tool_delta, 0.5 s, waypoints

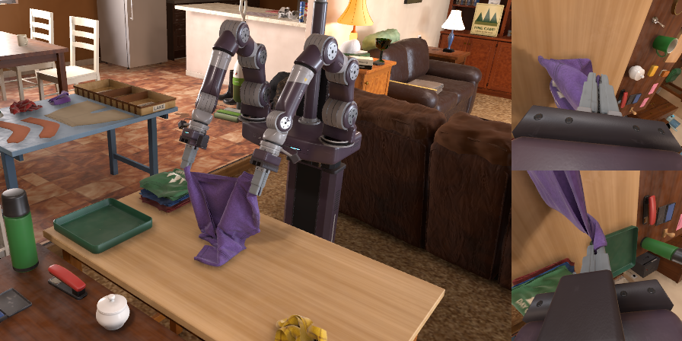R -206 668 1527, -27 88 -38, -52 -47 -71, 3. L 31 662 1346, -28 88 -38, -53 -47 -70, 7. Base. Camera 1711, 2 40 91, 100 -5 0

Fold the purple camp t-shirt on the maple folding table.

R498434477512499500501 L499434478513501499498 B500500500
